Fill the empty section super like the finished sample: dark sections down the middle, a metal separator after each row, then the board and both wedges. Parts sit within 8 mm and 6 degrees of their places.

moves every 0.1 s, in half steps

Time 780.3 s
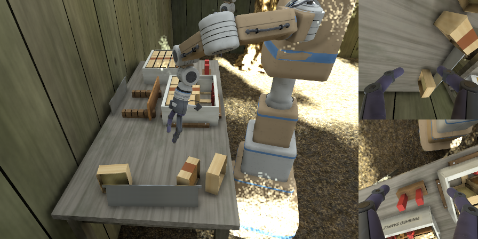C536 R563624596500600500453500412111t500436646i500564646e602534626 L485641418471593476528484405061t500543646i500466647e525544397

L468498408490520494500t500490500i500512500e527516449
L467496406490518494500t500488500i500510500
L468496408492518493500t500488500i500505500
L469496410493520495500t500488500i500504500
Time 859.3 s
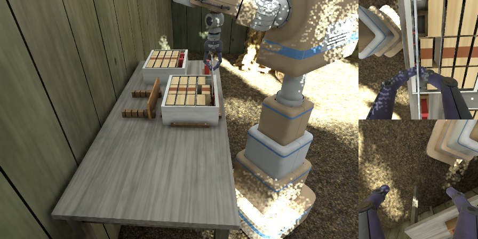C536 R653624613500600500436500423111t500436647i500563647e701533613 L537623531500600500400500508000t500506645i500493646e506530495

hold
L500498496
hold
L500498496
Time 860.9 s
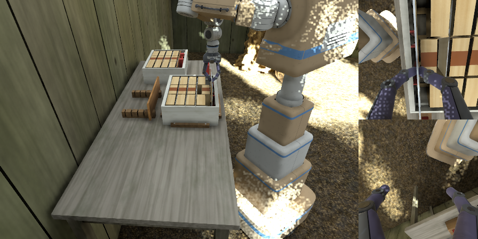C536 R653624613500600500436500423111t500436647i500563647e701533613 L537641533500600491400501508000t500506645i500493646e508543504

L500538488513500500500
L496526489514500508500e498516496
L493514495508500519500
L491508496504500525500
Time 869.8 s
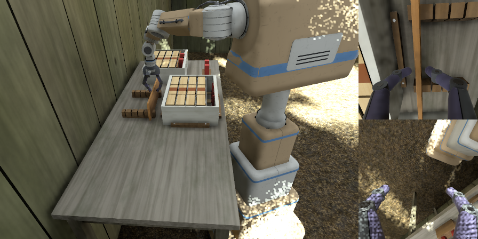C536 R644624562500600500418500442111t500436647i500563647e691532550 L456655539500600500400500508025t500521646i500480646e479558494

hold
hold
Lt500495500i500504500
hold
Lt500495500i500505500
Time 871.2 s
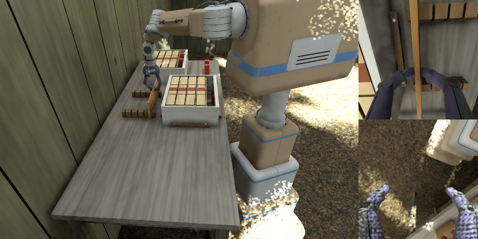C536 R644624562500600500418500442111t500436647i500563647e691533550 L456654539500600500400500508006t500511645i500488646e478558494

L503430494
L504406495i500529484
L503394496
L503390496
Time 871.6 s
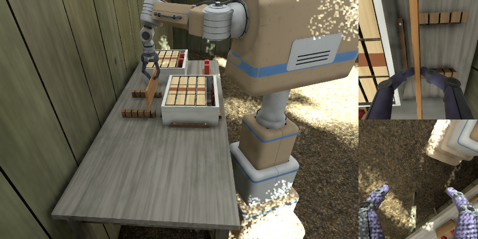C536 R644624562500600500418500442111t500436647i500563647e691532550 L456634539499600501400499508006t500511645i500488646e473546490

L518398495
L542410493e500446491
L568436490e501450490
L589470488e504466495
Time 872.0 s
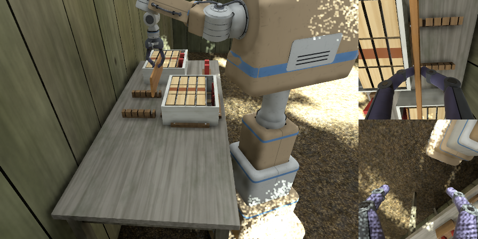C536 R644624562500600500418500442111t500436647i500563647e691533550 L466619538499600501400499508006t500511645i500488646e471533486

L602490487e509478504
L607496487
L608498489
L608498489e525488525
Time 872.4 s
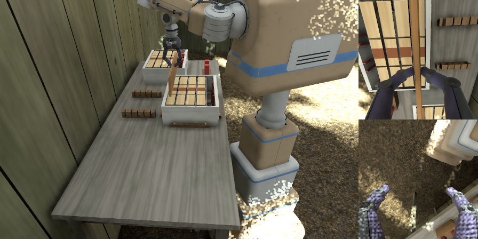C536 R644624562500600500418500442111t500436647i500563647e691533550 L488618536499600501400499508006t500511645i500488646e473530487

L605498488e533484532
L607496487e538492536
L605496488e539502538
L605498488e545502541
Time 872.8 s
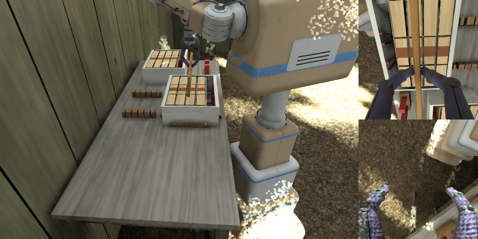C536 R644624562500600500418500442111t500436647i500563647e691533550 L511618534499600500400499508006t500511645i500488646e480528494

L602498490e550500541
L602498487e561494542
L589496488e559486534
L566496491e547490524
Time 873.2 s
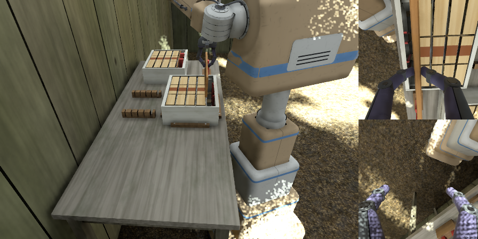C536 R644624563500600500418500442111t500436647i500563647e691533550 L532619532499600500400499508006t500511645i500488646e492526502

L542496493e529498516
L516496496e513502507
Le501504502
hold
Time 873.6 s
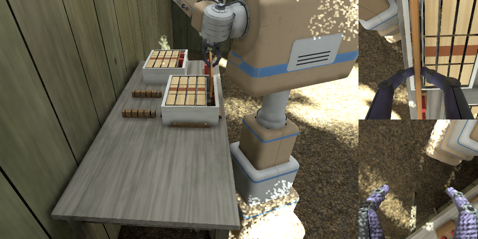C536 R644624562500600500418500442111t500436647i500563647e691533550 L535619532499600500400499508006t500511645i500488646e496526504

hold
L498504492508498507500
L495516487516498512500
L496540489514500508500
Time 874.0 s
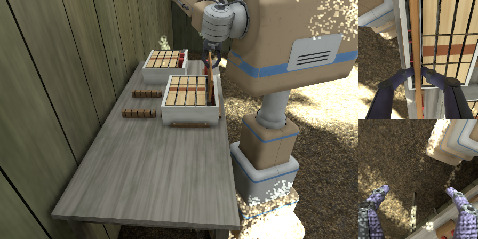C536 R644624562500600500418500442111t500436647i500563647e691533550 L535622531494600507400494507006t500511645i500488646e496527504

L498560492
L498558492e507540512
L497550490499500498500e505534509
L499540498493500499500
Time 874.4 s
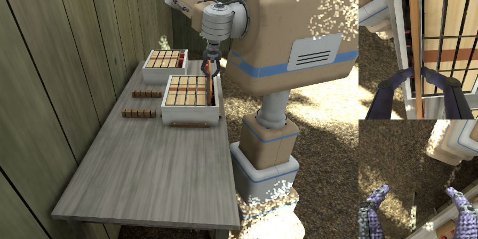C536 R644624563500600500418500442111t500436647i500563647e691533550 L534634530494600507400494507006t500511645i500488646e497535507

L502538508489500501500
L501542511490500503500
L502546508494500506500
L501546502497500511500
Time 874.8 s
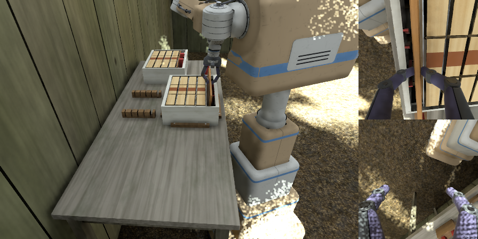C536 R644624563500600500418500442111t500436647i500563647e691532550 L535644533490600500401490507006t500511645i500488646e503542510

L500544500500500516500
L499538498502500517500
L501530497501500515500
L500516496500500509500
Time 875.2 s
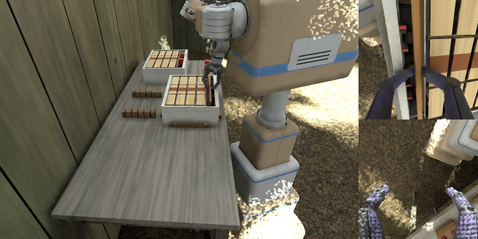C536 R644624562500600500418500442111t500436647i500563647e691532550 L535652533479598500402479508006t500511646i500489645e512549513

L498502496502500504500
L498502496
hold
L500502496500500500500
L498502496501500493500
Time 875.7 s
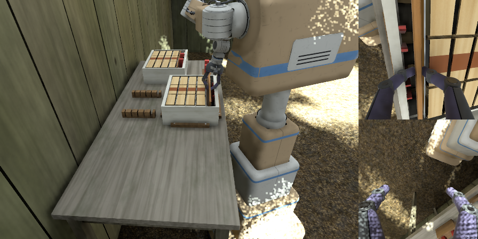C536 R644624562500600500418500442111t500436647i500563647e691532550 L535652533479598501403479507006t500511646i500489645e513550513

L497502495500500488500t500484492i500521489
L497500495t500495498i500508497
L497496495500500500500t500501500i500499500
L497494495502500512500t500502500i500498500
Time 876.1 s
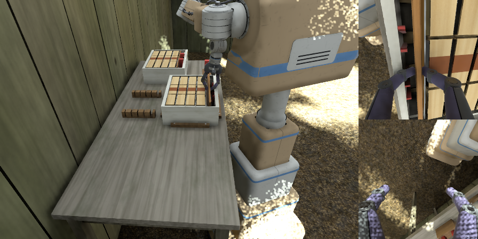C536 R644624563500600500418500442111t500436647i500563647e691532550 L534652533484599501402484507008t500513646i500489646e509549512

L496492497503500521500
L494494497503500521500
L489496497501500515500t500501500
L487498498500500509500i500499500
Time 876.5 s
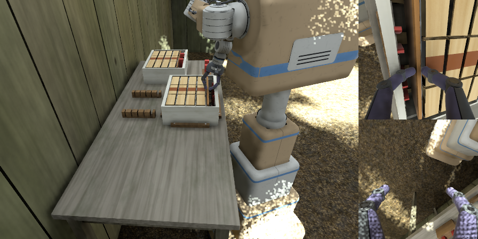C536 R644624562500600500418500442111t500436647i500563647e691532550 L533652532472596502404472507010t500514646i500487646e517550514

L490496499t500501500i500498501
L496482497501500493500t500501500e483480498
L501466497499500482500
L500460496497500474500
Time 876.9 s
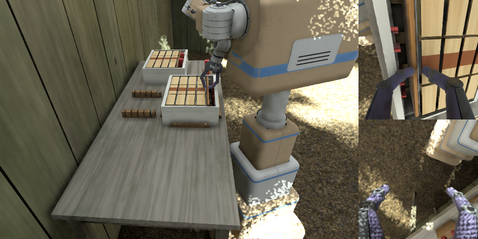C536 R644624563500600500418500442111t500436647i500563647e691533550 L532649533473596502404473507013t500515646i500486646e513546513

L498462496496500468500
L499468498498500467500
L499472498498500471500
L499482498499500482500
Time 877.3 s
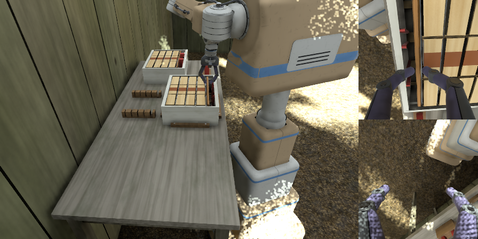C536 R644624562500600500418500442111t500436647i500563647e691533550 L533642532497600500400497507014t500515646i500485646e497542508

hold
L501498497499500498500
hold
L498498496
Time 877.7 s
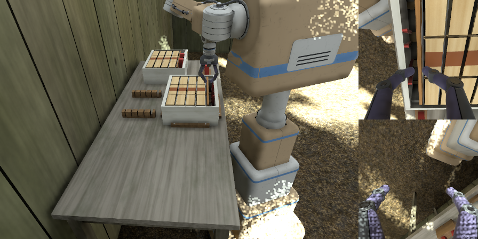C536 R644624562500600500418500442111t500436647i500563647e691533550 L533641533501600500400501508014t500515646i500485646e495541507

hold
hold
L498498496
L495498496
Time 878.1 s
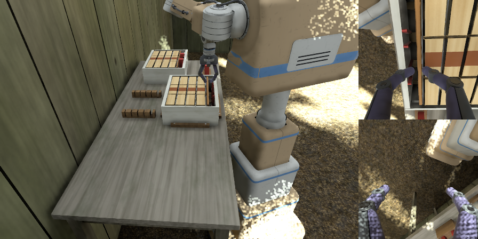C536 R644624562500600500418500442111t500436647i500563647e691533550 L533641532500600500400500508014t500515646i500485646e495541507

hold
L498498496
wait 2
B500500502
B501499509
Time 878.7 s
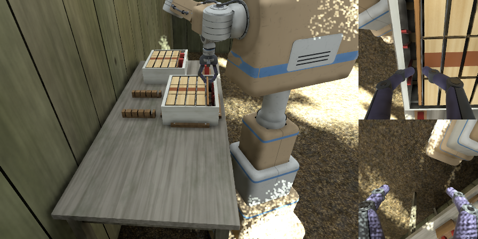C536 R644624563500600500419500442111t500436647i500563647e691533550 L532641532500600500400500507014t500515646i500485646e495541506

B503497520
B504496531
B505495540
B506493548
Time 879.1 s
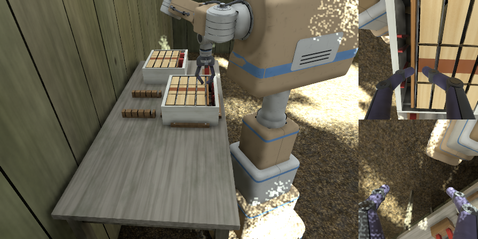C536 R638624567500600500423500437111t500436647i500563647e683533559 L528641529500600500400500501014t500515646i500485646e492541500

B507492557
B509491565
B510491570
B510490575
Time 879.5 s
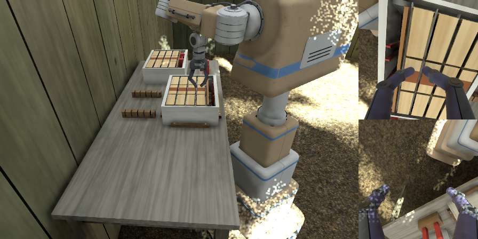C536 R617624578500600500437500422111t500436647i500563647e665533578 L518641519500600500402500480014t500515646i500485646e488541484

B510490579
B511490581
B511490580
B511489581
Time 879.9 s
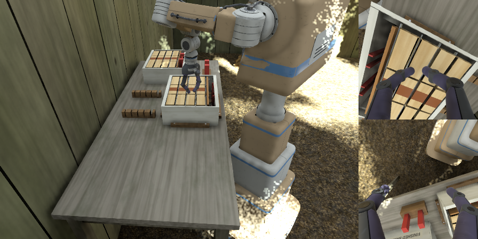C536 R590624586500600500457500409111t500436647i500563647e637533597 L508641504501600500409501457014t500515646i500485646e488541463

B510490577
B509490574
B509491567
B508492561
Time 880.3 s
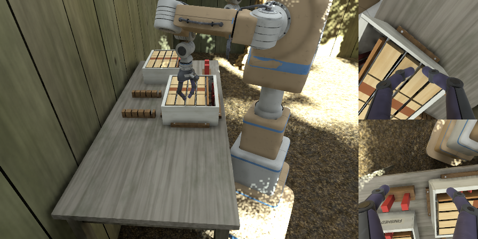C536 R565624587500600500478500402111t500436647i500563647e608533608 L502641489500600500421501439014t500515646i500485646e492541445

B507493556
B506494548
B505495538
B504496527
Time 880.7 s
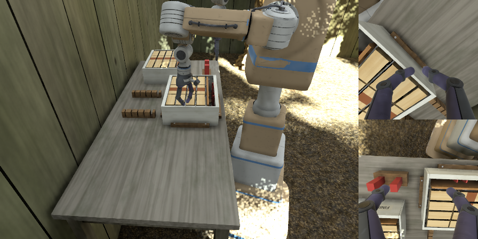C536 R548624584500600500493500400111t500436647i500563647e588533612 L500641478500600500431501428014t500515646i500485646e496541433

B502497517
hold
hold
hold
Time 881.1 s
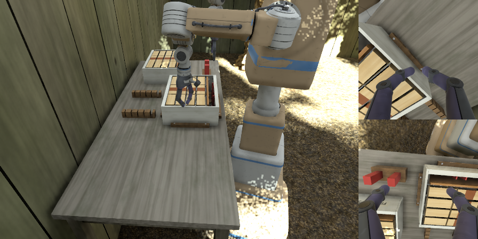C536 R545624583500600500496500400111t500436647i500563647e584533612 L500641476500600500433500426014t500515646i500485646e498541431

hold
hold
R500502509t500512500i500489500 L496488477500492500500
R498506522 L492476452500484500500
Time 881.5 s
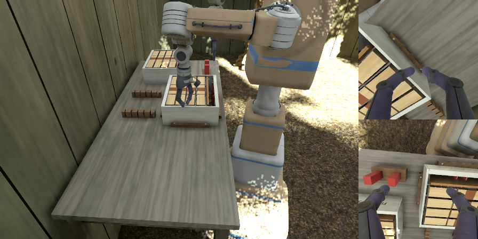C536 R545625584500600500496500400107t500438647i500562647e584533613 L500640475500600500435500424014t500515646i500485646e497541429

R496512534i500489500 L488468432500478500500
R494516544500502500500t500505499i500489499 L483462418500474500500
R494518551i500489500 L482458412500472500500
R494518556t500504500i500488500 L482458409500472500500
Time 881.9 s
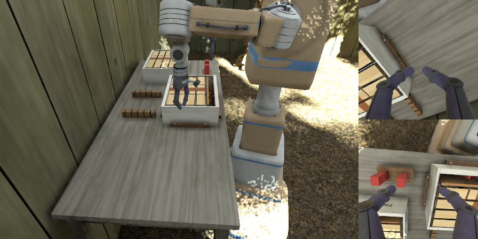C536 R543628594500600499495499400081t500449646i500547646e587536615 L496633459500600501450501414014t500515646i500485646e497536412

R493520558503502501500t500506500i500488500 L482458409500470500500e519470414
R492520557t500509500i500488500 L484462417497472499500e521474429
R492520557501502502500t500509500i500488500 L487468434497478499500
R492522557t500508500i500495500 L493478454500484500500
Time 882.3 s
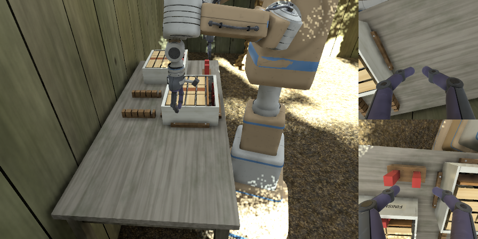C536 R541633605500600500494500400062t500456646i500535647e588539616 L493626443500600500466500406014t500515646i500485646e502531394

R491522559t500511500i500495500 L496486475
R492520557502502499500t500512500i500496500 L500494491
R492520557t500502499i500494499
R493520554501502502500t500505499i500487498
